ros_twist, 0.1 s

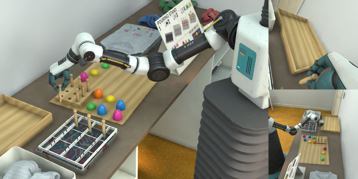R 631 -459 154, 7 -3 -100, 97 -23 8, 4, tips 15 36 124, 24 56 125, 7 53 125, -10 41 57, -22 42 52. Base. Camera 921 855 1025, -36 -75 -56, -90 43 0

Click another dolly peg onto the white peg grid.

twist: {linear: {x: 0.057, y: 0.234, z: -0.017}, angular: {x: -0.02, y: 0.12, z: 0.02}}
gripper: {position: 0.000}
thumb: {thumb_x: 0.000, thumb_y: 0.000, thumb_z: 0.000}
index: {index_x: 0.000, index_y: 0.000, index_z: 0.000}
middle: {middle_x: 0.000, middle_y: 0.000, middle_z: 0.000}
ring: {ring_x: 0.000, ring_y: 0.000, ring_z: 0.000}
little: {little_x: 0.000, little_y: 0.000, little_z: 0.000}
cmd_vel: {linear: {x: 0.000, y: 0.000}, angular: {z: 0.00}}
